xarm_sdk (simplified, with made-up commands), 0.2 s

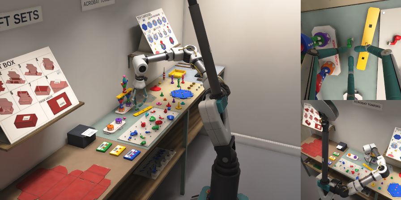R 664 -214 41, 15 -8 -99, -77 61 -17, 21, tips 0 -16 200, 15 8 199, -14 9 200. Camera -228 1682 1002, 35 -84 -40, -92 -39 0
arm.set_servo_cartesian([664.1, -214.2, 41.1, -170.4, 1.4, -128.1])
arm.set_gripper_position(100)
arm.move_thumb(0.0, -16.3, 199.5)
arm.move_index(14.7, 8.1, 199.3)
arm.move_middle(-14.5, 8.6, 199.6)

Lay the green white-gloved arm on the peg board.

arm.set_servo_cartesian([669.6, -221.1, 34.1, -170.2, 1.6, -129.6])
arm.move_thumb(0.0, -16.1, 199.5)
arm.move_index(14.8, 8.2, 199.2)
arm.move_middle(-14.9, 8.5, 199.5)
